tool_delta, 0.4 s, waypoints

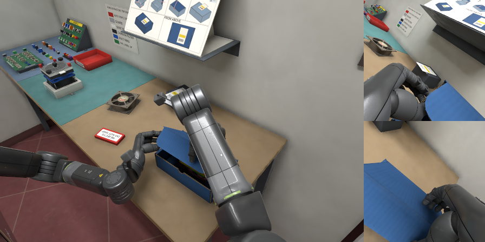R 38 488 448, -10 98 -14, 57 18 80, 70, tips 15 4 125, 21 89 125, 4 90 125, -12 90 122, -28 91 108. L -77 528 545, 82 19 53, 51 17 -84, 2, tips 18 -37 124, 21 -55 126, 5 -52 124, -12 -49 119, -27 -50 109. Base. Camera 643, -2 64 77, 100 3 0

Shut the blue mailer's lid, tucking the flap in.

R500500500500500500501t500500500i500500500m500500500r500500500l500500500 L500500500500500500527t498513500i500486499m500485501r500483502l499484500 B500500500
